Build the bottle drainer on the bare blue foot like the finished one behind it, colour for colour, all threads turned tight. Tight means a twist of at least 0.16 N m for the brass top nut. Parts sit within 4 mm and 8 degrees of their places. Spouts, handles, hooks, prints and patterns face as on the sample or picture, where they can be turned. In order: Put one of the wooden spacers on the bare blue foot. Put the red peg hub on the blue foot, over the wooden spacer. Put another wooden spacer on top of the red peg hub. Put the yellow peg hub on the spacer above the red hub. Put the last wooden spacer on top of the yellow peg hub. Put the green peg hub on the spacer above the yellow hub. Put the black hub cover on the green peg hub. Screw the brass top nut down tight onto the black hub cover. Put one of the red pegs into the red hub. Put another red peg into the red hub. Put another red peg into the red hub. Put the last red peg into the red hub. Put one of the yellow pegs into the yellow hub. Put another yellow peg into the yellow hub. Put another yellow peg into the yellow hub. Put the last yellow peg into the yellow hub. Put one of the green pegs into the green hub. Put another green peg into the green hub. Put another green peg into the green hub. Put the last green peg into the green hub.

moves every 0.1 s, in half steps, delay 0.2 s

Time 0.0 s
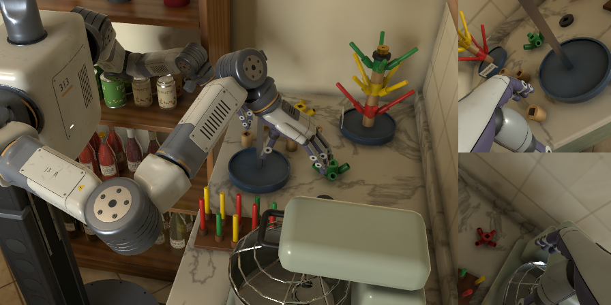C539 R530657441500600500598500482096t515488623i521606624m504606625r487607622l472604602e459638383 L497716552500600500402500518096t515512623i521394624m504394625r487393622l472396602e411696603

hold
R500486500
R500462500
R500430500
R500404500
R500390502
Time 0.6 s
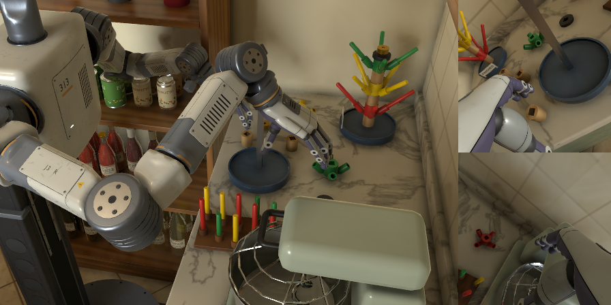C539 R530650441500600500598500482096t515488623i521606624m504606625r487607622l472604602e459634384 L497716552500600500402500518096t515512623i521394624m504394625r487393622l472396602e411696603

R500386502
R500402500
R500424500
R500456500
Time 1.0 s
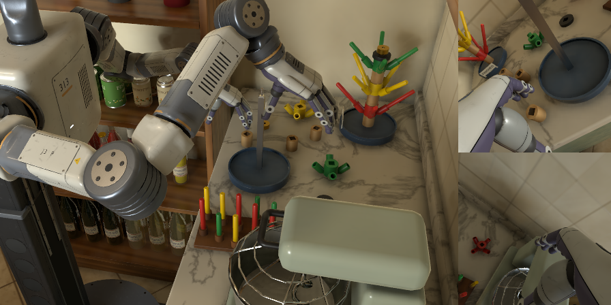C539 R530628441500600500598500482096t515488623i521606624m504606625r487607622l472604602e461621389 L497716552500600500402500518096t515512623i521394624m504394625r487393622l472396602e411696603

R500482500
R500498498
hold
hold
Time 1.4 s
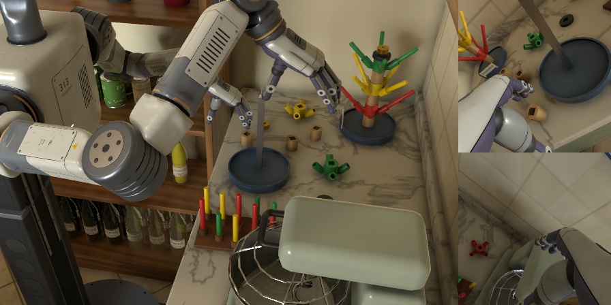C539 R530622441500600500598500482096t515488623i521606624m504606625r487607622l472604602e461617390 L497716552500600500402500518096t515512623i521394624m504394625r487393622l472396602e411696603

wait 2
L500500504 B500499499
L499500508 B500498498
L496500514500498500500 B500497496
L496500518 B500496494
L496500522500496500500 B500494493
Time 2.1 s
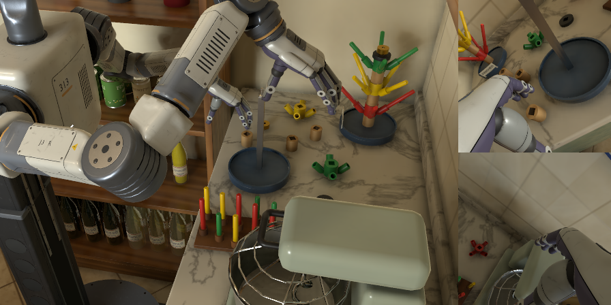C539 R530623440500600500598500481096t515488623i521606624m504606625r487607622l472604602e460617389 L497716552500600500402500518096t515512623i521394624m504394625r487393622l472396602e410696603

L495500528500496500500 B500493492
L493500529500496500500 B500492490
L493500535500496500500 B500491488
L493500540500494500500 B500490487
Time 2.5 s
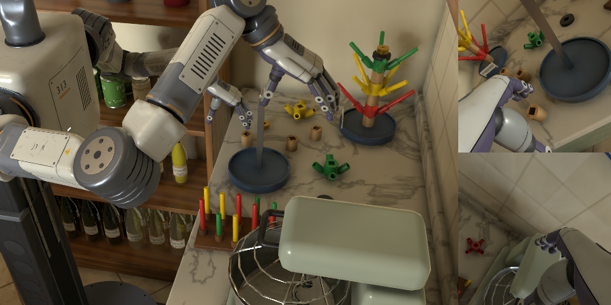C539 R529623434500600500598500479096t515488623i521606624m504606625r487607622l472604602e457617385 L497716553500600500402500518096t515512623i521394624m504394625r487393622l472396602e408694601

L491500543500494500500 B500489486
L489500549500494500500 B500488485
L487500553500494500500 B501487484
L488500556502492500500 B501486483
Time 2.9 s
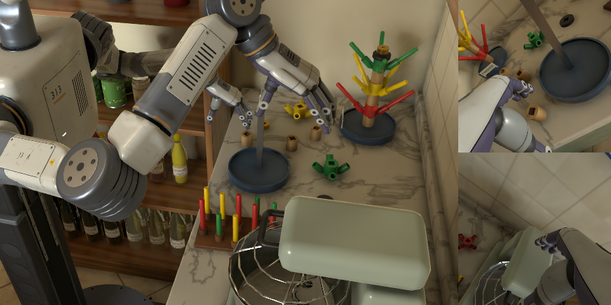C539 R525623425500600500597500476096t515488623i521606624m504606625r487607622l472604602e452617377 L497716553500600500402500518096t515512623i521394624m504394625r487393622l472396602e404692597

L486500560502492500500 B501485482
L485498562500492500500 B501484481
L484500564500492500500 B501483480
L482500566500492500500 B502483479
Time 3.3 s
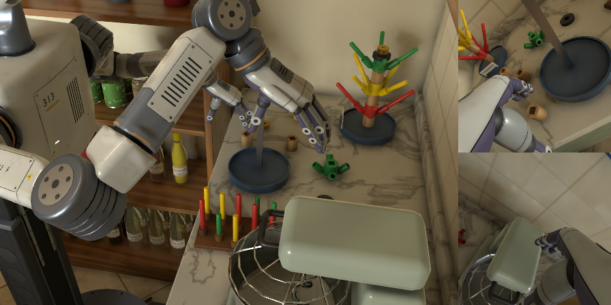C539 R521623412500600500596500471096t515488623i521606624m504606625r487607622l472604602e446617368 L497716553500600500402500518096t515512623i521394624m504394625r487393622l472396602e400690590

L481500568500492500500 B502483479
L482500569500492500500 B502483478
L480502571502490500500 B503482478
L479500570502490500500 B503482478
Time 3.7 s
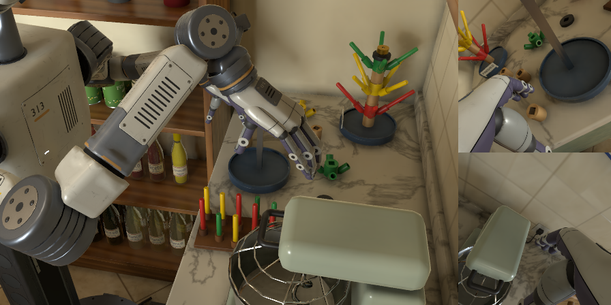C539 R516623397500600500594500465096t515488623i521606624m504606625r487607622l472604602e437617357 L496716553500600499402500518096t515512623i521394624m504394625r487393622l472396602e397689581

L478500572500490500500 B503482478
L477498571500492500500 B503483478
L478500573500492500500 B504483478
L479502571500492500500 B504483479
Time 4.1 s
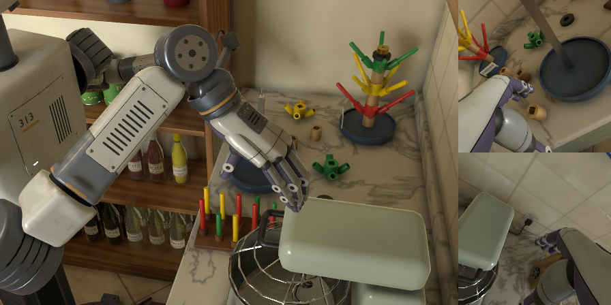C539 R509623381500600500591500459096t515488623i521606624m504606625r487607622l472604602e429617346 L496716553500600500402500518096t515512623i521394624m504394625r487393622l472396602e394687572

L478502570500490500500 B504483479
L476500565502492500500 B504484479
L477498563502492500500 B505484480
L480500563500492500500 B504485481
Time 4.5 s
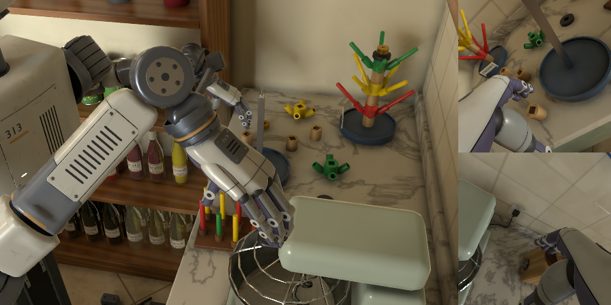C539 R503623366500600500589500454096t515488623i521606624m504606625r487607622l472604602e420617337 L496716553500600500402500518096t515512623i521394624m504394625r487393622l472396602e393686563

L482500561500492500500 B504486482
L480500558500492500500 B505487483
L480502556500494502500 B505487483
L483502549500494502500 B504488485
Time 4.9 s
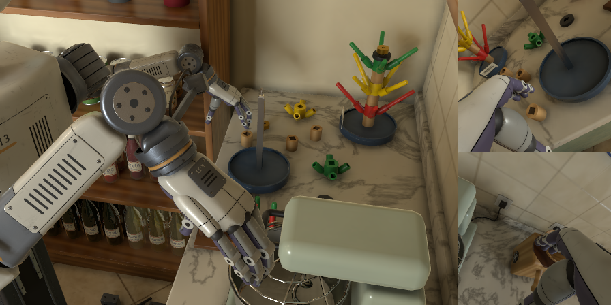C539 R496622353500600500586500449096t515488623i521606624m504606625r487607622l472604602e413617328 L496716553500600500402500518096t515512623i521394624m504394625r487393622l472396602e393684555

L483500544500494500500 B503489486
L482500542500494500500 B503490487
L484500540500496500500 B504491488
L487500535500496500500 B504493490
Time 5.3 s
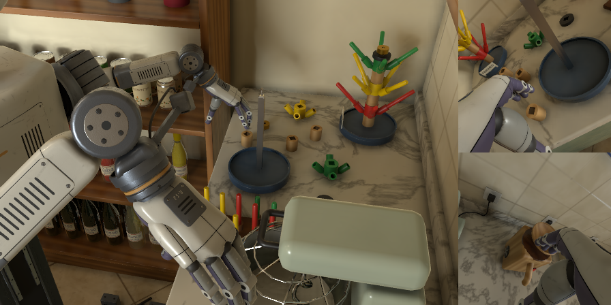C539 R491623343500600500584500445096t515488623i521606624m504606625r487607622l472604602e406617322 L496716552500600500402500518096t515512623i521394624m504394625r487393622l472396602e393683549

L492500528 B502494491
L494502521500496500500 B501495493
L491500519 B502496494
L494500514 B502497496
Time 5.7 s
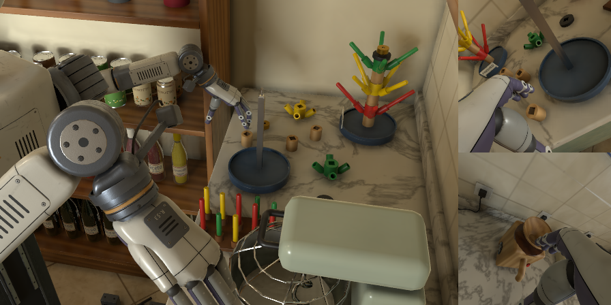C539 R487623336500600500582500443096t515488623i521606624m504606625r487607622l472604602e402617318 L496716552500600500402500518096t515512623i521394624m504394625r487393622l472396602e394682546

L499500509
hold
hold
hold
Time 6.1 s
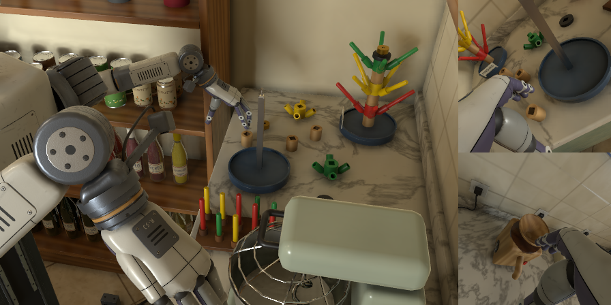C539 R486623334500600500582500442096t515488623i521606624m504606625r487607622l472604602e402617317 L496716552500600500402500518096t515512623i521394624m504394625r487393622l472396602e394682545

hold
hold
hold
R500494500e500494500 L500494500e500494500
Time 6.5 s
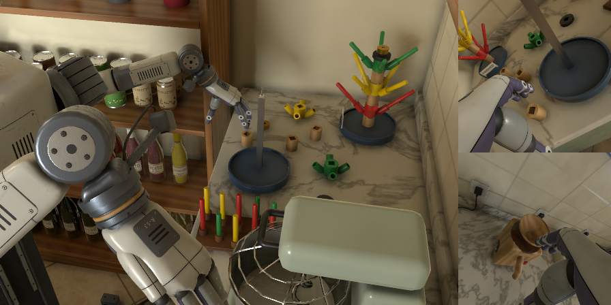C539 R486622334500600500582500442096t515488623i521606624m504606625r487607622l472604602e402617317 L496716553500600500402500518096t515512623i521394624m504394625r487393622l472396602e394682545

R500480500e500480500 L500480500e500480500
R500462500e500464500 L500464500e500464500
R500450500e501452502 L500450500e501454502
R498446501e501448502 L500444500e501452502
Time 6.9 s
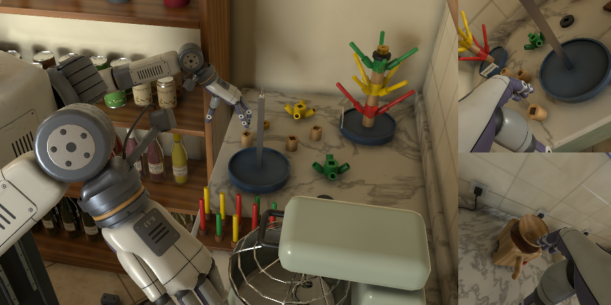C539 R486620334500600500582500442096t515488623i521606624m504606625r487607622l472604602e402613317 L496713552500600500402500518096t515512623i521394624m504394625r487393622l472396602e394678545

R500448500e501450502 L500446500e501452502
R500454500e501454502 L500454500e500454500
R500458500e500456500 L500458500e500456500
R500464500e499462498 L500466500e499460498
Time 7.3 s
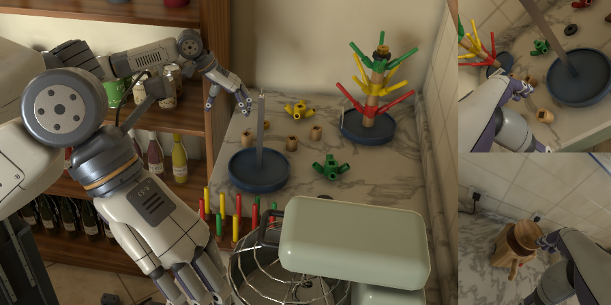C539 R486609334500600500582500442096t515488623i521606624m504606625r487607622l472604602e402603318 L496702552500600500402500518096t515512623i521394624m504394625r487393622l472396602e394668545

R500478500e499474496 L500478500e499468496
hold
L500500500
hold
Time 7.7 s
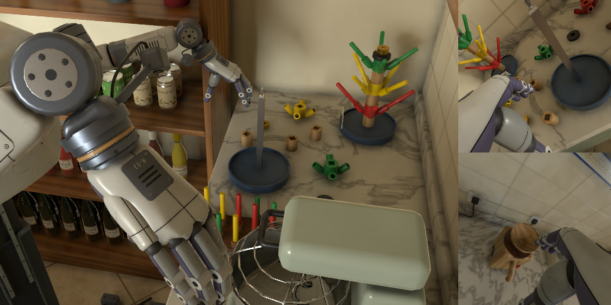C539 R486603334500600500582500442096t515488623i521606624m504606625r487607622l472604602e402597317 L496696552500600500402500518096t515512623i521394624m504394625r487393622l472396602e394662545

hold
hold
E508499
E532496
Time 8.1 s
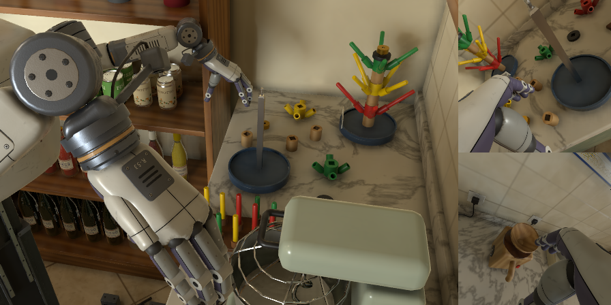C539 R486603334500600500582500442096t515488623i521606624m504606625r487607622l472604602e402598317 L496696552500600500402500518096t515512623i521394624m504394625r487393622l472396602e394662545

E565491
E598486
E618483
E621483
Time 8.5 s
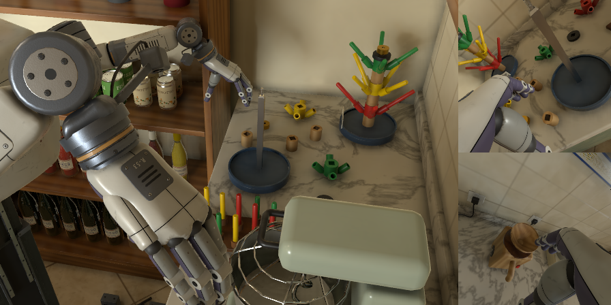C539 R486603334500600500582500442096t515488623i521606624m504606625r487607622l472604602e402598317 L496696552500600500402500518096t515512623i521394624m504394625r487393622l472396602e394662545

E603486
E570491
hold
hold
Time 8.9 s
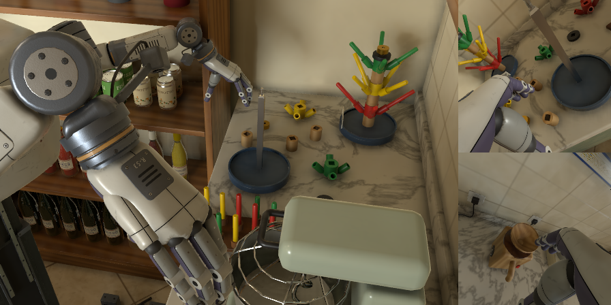C539 R486603334500600500582500442096t515488623i521606624m504606625r487607622l472604602e402598317 L496696552500600500402500518096t515512623i521394624m504394625r487393622l472396602e394662545

hold
hold
hold
hold
hold
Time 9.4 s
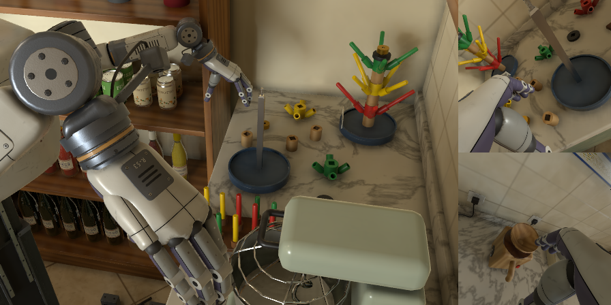C539 R486603334500600500582500442096t515488623i521606624m504606625r487607622l472604602e402598317 L496696552500600500402500518096t515512623i521394624m504394625r487393622l472396602e394662545

hold
Li501500500m501500500r500516501l500505502
Li502500500r500543492l502529507
Li502500500m502500500r502562465l506558491
Lr503548448l507558463
Ll505532455
Ll501507470
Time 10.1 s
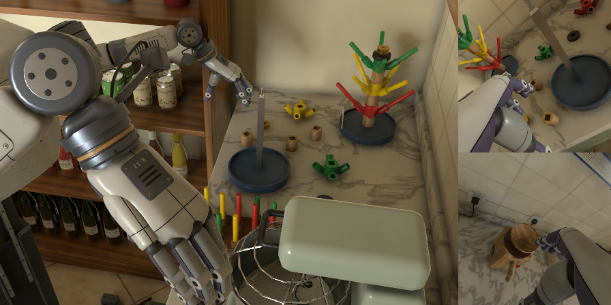C539 R486603334500600500582500442096t515488623i521606624m504606625r487607622l472604602e402598317 L496696552500600500402500518096t515512623i523395624m506394625r488450601l475443603e394662545

Lr500500495l500500490
L501500498t500497501i501504501m500504500r500499495l500500494
L507494483498494499500t500488501i500515501m500512500r500499496e506518490
L514488465494486498500m500512500e513538477
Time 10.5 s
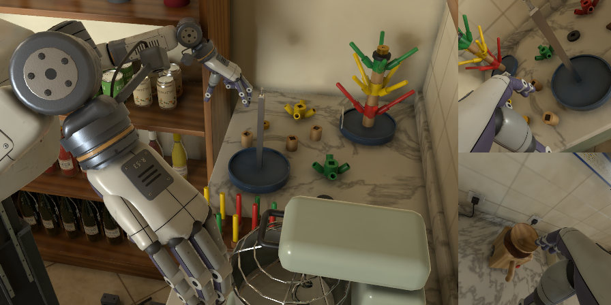C539 R486603334500600500582500442096t515488623i521606624m504606625r487607622l472604602e402598317 L496696552500600500402500518096t515512623i523395624m506394625r490461569l479462564e394662545

L528482447491478496500t500488500i500511500m500512500e521544476
L541482437487470495500t500489500i500511500m500512500e530538480
L556486443488466493500t500488500i500505500m500512500
L567492456486464492500t500494500i500504500m500505500
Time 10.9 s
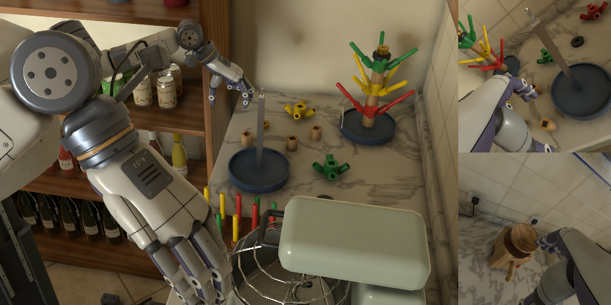C539 R486603334500600500582500442096t515488623i521606624m504606625r487607622l472604602e402598317 L500693544502600495400502507074t515498624i523411626m506409625r490460566l478461559e398670540

L577504480485464494500t500496500i500503500m500504500
L588514497485464494500t500496500
L596524513485464494500t500499500i500502500
L600528525486464492500t500494500i500503500m500503500
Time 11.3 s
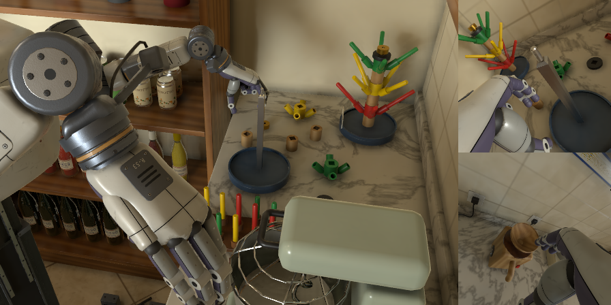C539 R486603334500600500582500442096t515488623i521606624m504606625r487607622l472604602e402598317 L515693537509599486402506480057t515489624i523418626m506418625r490460566l478461559e411676538

L606530532486464492500t499500500i501500500m501500500
L605532534488464493500t500501500m500499500
L604534536488464493500t500502500i500499500m500499500
L602534537488464493500
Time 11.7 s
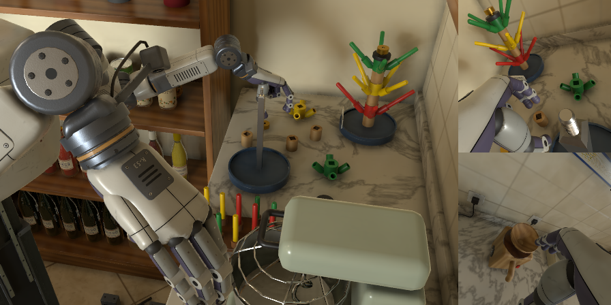C539 R486603334500600500582500442096t515488623i521606624m504606625r487607622l472604602e402598317 L536698541518596479411507456051t515486624i524420626m506420625r490460566l478461559e429679534

L592534544486464492500
L574534552486464492500
L543538569486462492500
L513540585488462493500
